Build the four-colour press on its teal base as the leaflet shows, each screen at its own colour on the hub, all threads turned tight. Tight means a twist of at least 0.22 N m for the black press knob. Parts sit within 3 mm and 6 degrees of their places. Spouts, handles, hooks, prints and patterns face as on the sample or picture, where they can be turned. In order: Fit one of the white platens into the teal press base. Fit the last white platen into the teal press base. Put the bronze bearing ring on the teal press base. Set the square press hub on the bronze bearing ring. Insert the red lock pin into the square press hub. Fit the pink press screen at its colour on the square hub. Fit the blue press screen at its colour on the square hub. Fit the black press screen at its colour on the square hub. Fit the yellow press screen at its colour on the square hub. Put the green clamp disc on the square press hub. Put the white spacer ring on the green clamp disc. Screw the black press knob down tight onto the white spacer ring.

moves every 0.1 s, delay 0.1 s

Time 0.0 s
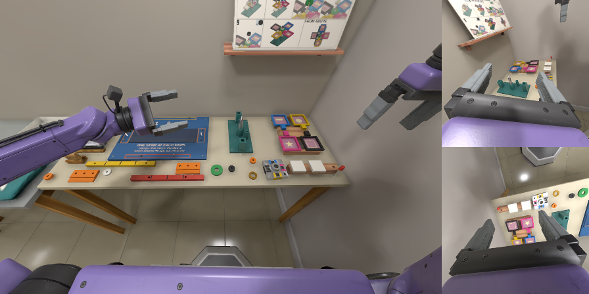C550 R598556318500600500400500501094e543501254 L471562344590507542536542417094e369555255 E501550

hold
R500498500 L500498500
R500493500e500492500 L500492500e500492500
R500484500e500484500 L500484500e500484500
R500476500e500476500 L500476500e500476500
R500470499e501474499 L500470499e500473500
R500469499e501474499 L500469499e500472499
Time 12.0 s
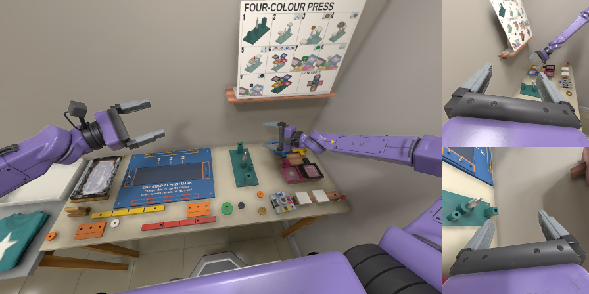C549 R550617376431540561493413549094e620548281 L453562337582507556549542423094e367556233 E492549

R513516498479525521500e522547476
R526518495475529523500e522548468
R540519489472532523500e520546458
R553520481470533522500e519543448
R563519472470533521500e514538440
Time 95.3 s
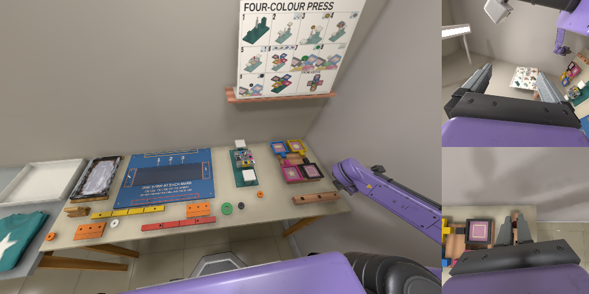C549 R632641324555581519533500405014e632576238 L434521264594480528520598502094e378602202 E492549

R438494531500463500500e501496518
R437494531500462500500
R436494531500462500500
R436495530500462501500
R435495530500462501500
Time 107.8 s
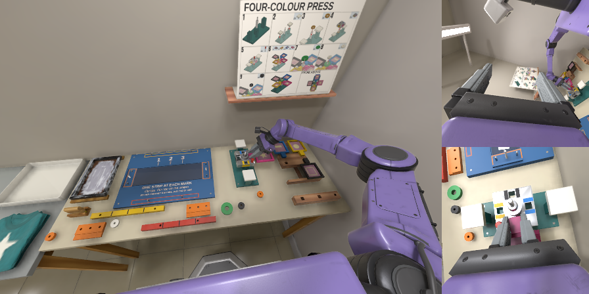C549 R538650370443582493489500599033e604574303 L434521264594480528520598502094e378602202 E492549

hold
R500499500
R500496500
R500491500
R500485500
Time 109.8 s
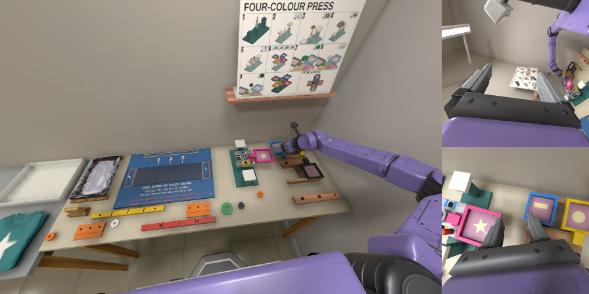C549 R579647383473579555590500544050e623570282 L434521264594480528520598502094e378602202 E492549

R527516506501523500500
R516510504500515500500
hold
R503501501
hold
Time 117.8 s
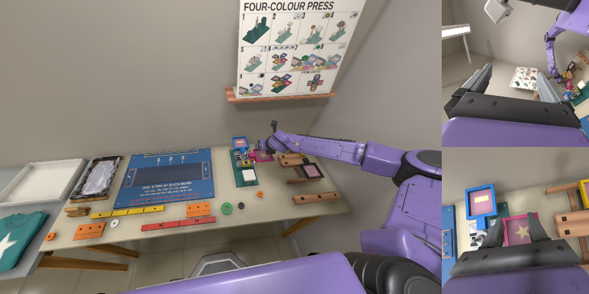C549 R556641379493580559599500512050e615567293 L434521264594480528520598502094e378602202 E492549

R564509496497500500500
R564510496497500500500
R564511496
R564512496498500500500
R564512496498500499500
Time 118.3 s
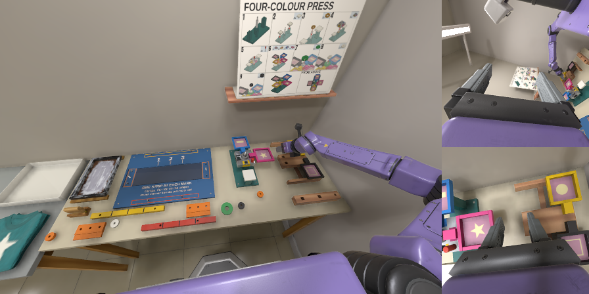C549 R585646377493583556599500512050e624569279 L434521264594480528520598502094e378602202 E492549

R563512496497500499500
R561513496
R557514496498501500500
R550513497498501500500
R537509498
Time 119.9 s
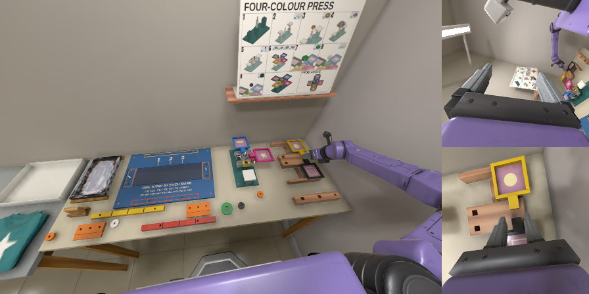C549 R620658375494586551599500512037e627572273 L434521264594480528520598502094e378602202 E492549

R501515499
R500509500
hold
hold
hold
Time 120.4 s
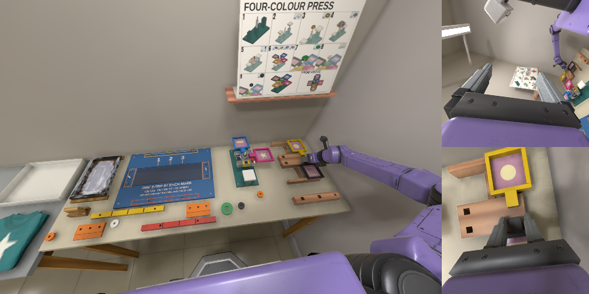C549 R620665375494586551599500512037e626573276 L434521264594480528520598502094e378602202 E492549

R500500500500500499463
hold
hold
hold
R500499500
R500495500
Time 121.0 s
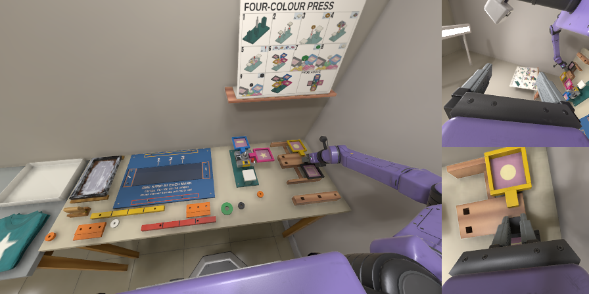C549 R620665375494586551599500512023e626573277 L434521264594480528520598502094e378602202 E492549

R500489500
R500477500
R499468499
R494463499500502500500
R488465499500505500500
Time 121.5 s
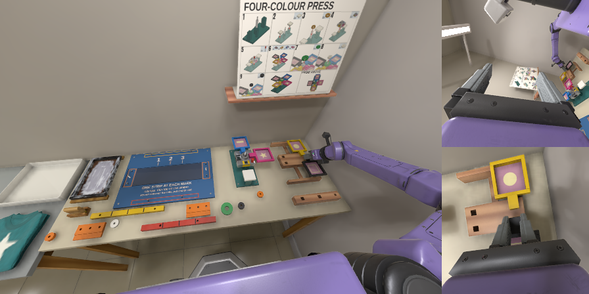C549 R620657375495586551599499511023e627572273 L434521264594480528520598502094e378602202 E492549

R477471500500511501500
R466478500500516501500
R457483499500520500500
R453485499500522500500
R452486498500523500500e491495522
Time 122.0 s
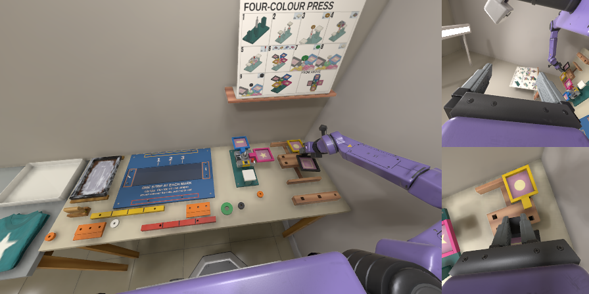C549 R607646375505586551600500491023e628570271 L434521264594480528520598502094e378602202 E492549

R452486498500523500500e488494528
R451487497500523500500e483493533
R451487497500523500500e478490538
R451488497500523500500e474490540
R451486497500523500500
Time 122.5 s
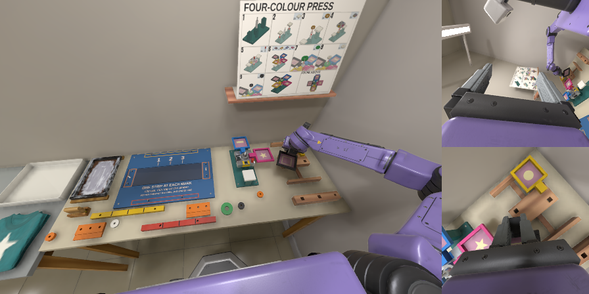C549 R586640374522586547590500457023e622567283 L434521264594480528520598502094e378602202 E492549

R451486497500523500500
R451487496499523500500
R451487496499523500500
R450487496500523500500
R450486496500523500500
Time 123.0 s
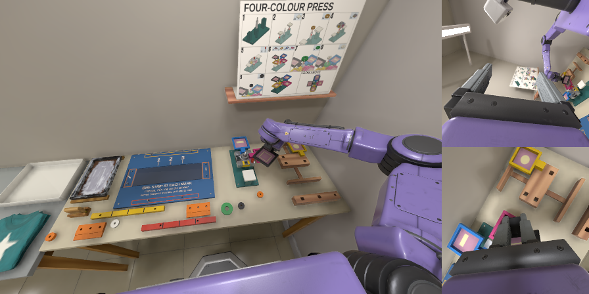C549 R564634372537586535569500428023e607562300 L434521264594480528520598502094e378602202 E492549

R450486496500523500500
R450487495500523500500
R450488495500523500500
R451491495500522500500
R452495496500521501500
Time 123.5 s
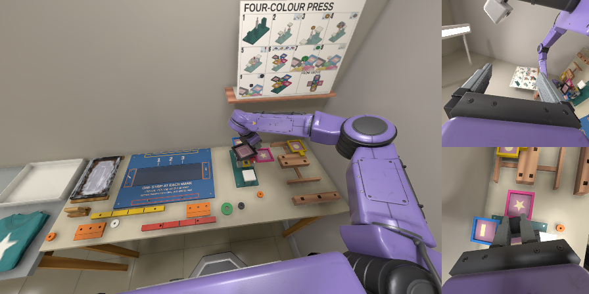C549 R542629370548585520539500408023e585559313 L434521264594480528520598502094e378602202 E492549

R457505496500519501500
R464516497500516501500
R475526498500512500500
R484530499500507500500
R492526499
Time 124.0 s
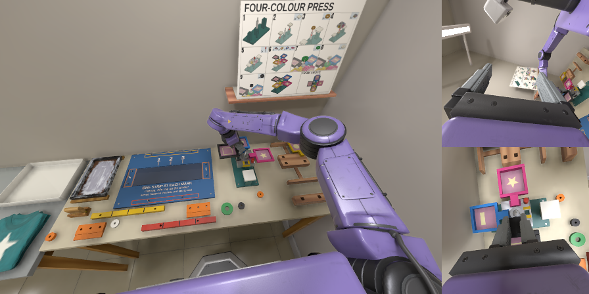C549 R525634369551586507514499401023e564563318 L434521264594480528520598502094e378602202 E492549

R497519499501501501500
R499510500
hold
R500501500500500500500
hold
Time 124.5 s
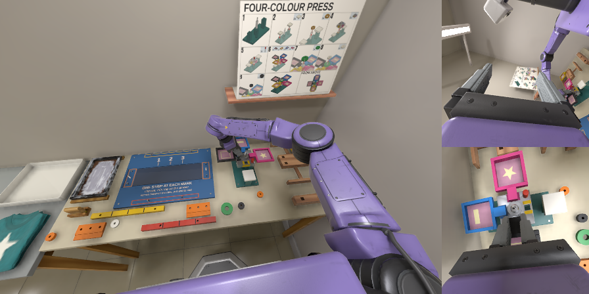C549 R524641369551586506512500401023e561568318 L434521264594480528520598502094e378602202 E492549

hold
R501501500
R502503500
R502506500
R501509500500501500500
R500513500
R500516500
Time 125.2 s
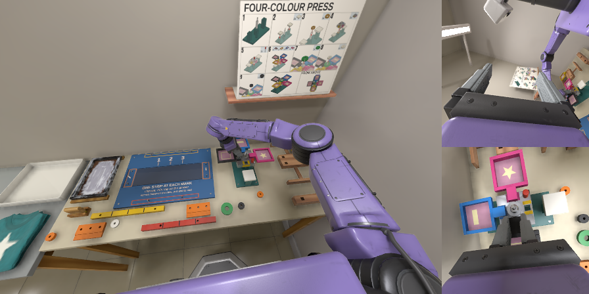C549 R524642369551586506512500401023e561570318 L434521264594480528520598502094e378602202 E492549

R500517500
R501516500
R500513500
R500508500
R500503500
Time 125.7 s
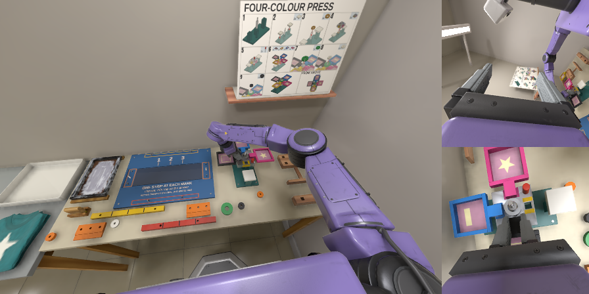C549 R524650369551586506511500401023e559574318 L434521264594480528520598502094e378602202 E492549

hold
hold
hold
R500502500500500500510
R500502500500500500505
hold
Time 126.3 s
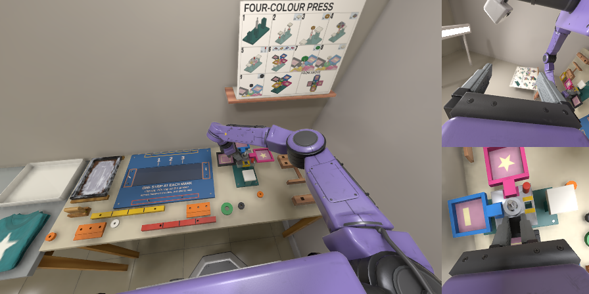C549 R524650369551586506511500401031e559574318 L434521264594480528520598502094e378602202 E492549

hold
R501499500
R501497500
R501493500
R500488500
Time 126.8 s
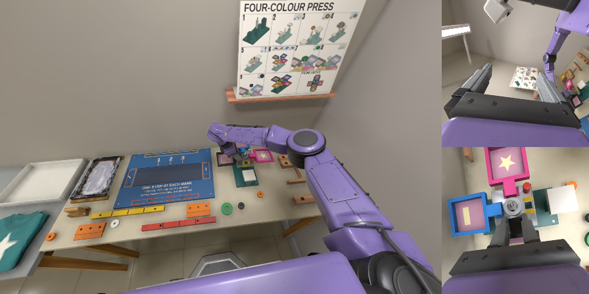C549 R524650369551586506511500401028e559574318 L434521264594480528520598502094e378602202 E492549

R502482500500499500500
R505476501500497501500
R514472503500493502500
R525472506499488503500
R536478508499484503522
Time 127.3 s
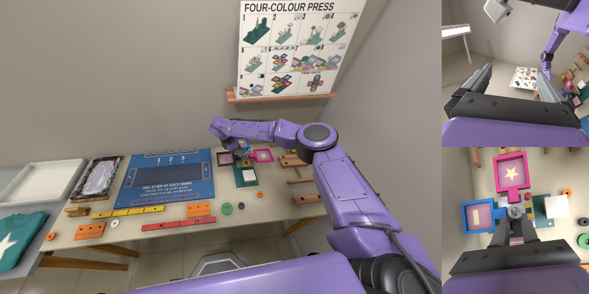C549 R526642369550586508515500401028e564569318 L434521264594480528520598502094e379602202 E492549

R543489510498481504500
R546500510498479505500
R547507511498478505500
R547510511498477505500
R547511511498477504500
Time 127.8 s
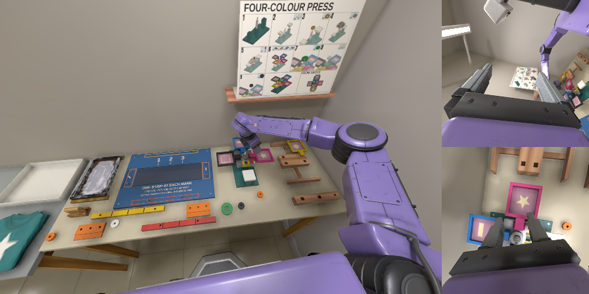C549 R546638374539590520546500411050e585564313 L434521264594480528520598502094e378602202 E492549

R548511510497477504500
R547511509497477504500
R547511509496478504500
R547511509496478503500
R548511510496478503500
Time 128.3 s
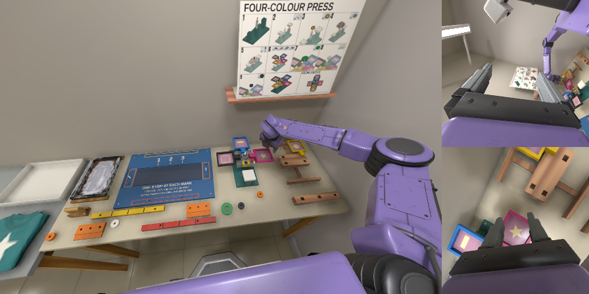C549 R567643378524593527574500433050e604567303 L434521264594480528520598502094e378602202 E492549

R547511509496477503500
R547511509496477503500
R547511509496477502500
R548511509495477502500
R547511508495477502500
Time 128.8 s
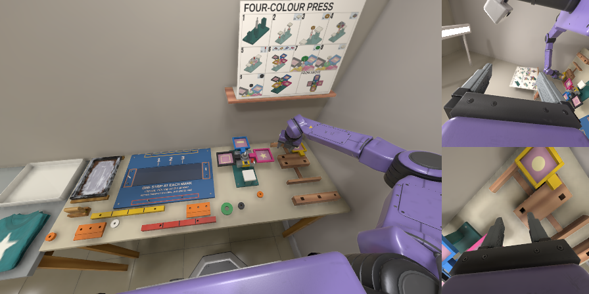C549 R588648382511596527593500462050e613570295 L434521264594480528520598502094e378602202 E492549

R547511508495477501500
R547511508496477501500
R547511508495478500500
R545511507495479500500
R537510506496482500500
